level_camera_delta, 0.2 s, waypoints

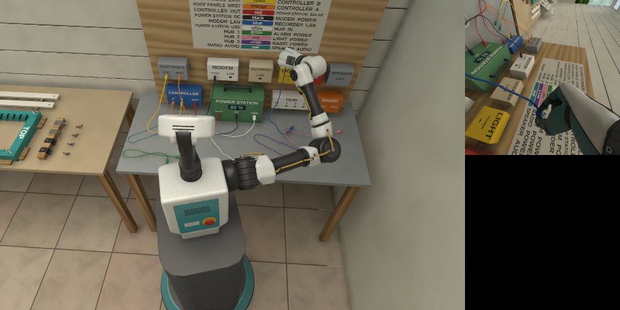R 250 857 1166, 18 52 84, -97 -8 25, 3, tips 14 34 124, 16 59 126, 7 45 63, -10 43 57, -22 42 51. Base. Camera 2168, 1 80 60, 100 -1 0

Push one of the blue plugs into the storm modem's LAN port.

R501501499499500500497t501510497i501491497m500500500r500500500l501499501
